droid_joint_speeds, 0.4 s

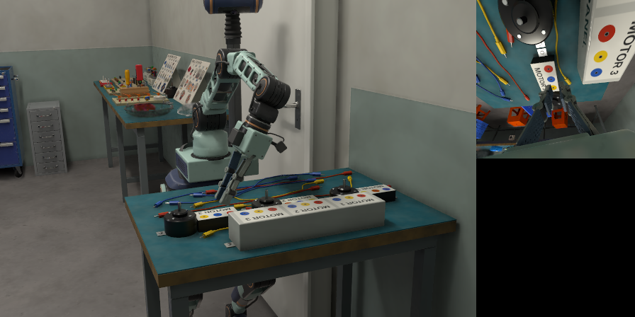R joints -1 49 -4 54 -24 81 -95, 659 -136 911, -5 -45 -89, 99 11 -11, 17. Torso joints 219. Base. Camera 1827 -480 1333, -92 30 -26, 32 95 -2

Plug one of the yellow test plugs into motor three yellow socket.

[0.02, 0.05, 0.01, -0.02, -0.07, -0.06, -0.19, 0.88, 0.000, 0.000, 0.000, 0.000]
